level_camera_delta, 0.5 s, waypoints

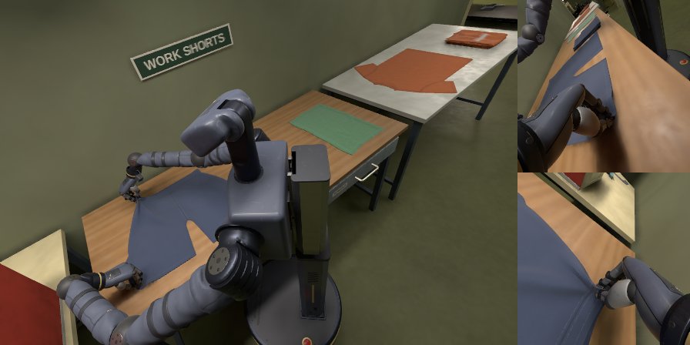R -755 831 764, 0 100 0, -85 0 -53, 0, tips 16 35 125, 22 50 126, 4 50 126, -12 47 122, -28 49 110. L -607 867 359, 6 100 6, -71 9 -69, 0, tips 15 -34 125, 22 -48 125, 5 -48 125, -13 -47 122, -28 -49 109. Base. Camera 1013, -11 69 71, 99 16 0

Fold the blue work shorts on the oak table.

R503480500496500505500t506544474i495473486m501486492r500500500l500500500 L514452493500501500500t507455474i496523486m501513492r500500500l500500500 B500500500
